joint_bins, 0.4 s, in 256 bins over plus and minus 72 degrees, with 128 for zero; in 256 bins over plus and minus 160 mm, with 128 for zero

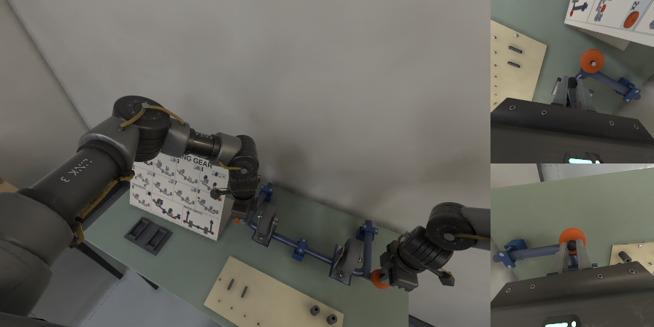R joints 77 50 -122 106 -51 -19 -118, 403 -364 102, 0 0 -100, -98 18 0, 17. L joints 83 6 -117 82 -61 -3 70, 510 74 142, 0 -1 -100, 99 -11 0, 17. Torso joints 926. Base. Camera 130 11 815, 68 11 -73, 15 -99 0

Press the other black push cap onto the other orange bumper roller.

128 128 128 128 128 128 128 1 126 124 122 112 134 135 114 0 128 128 128 128
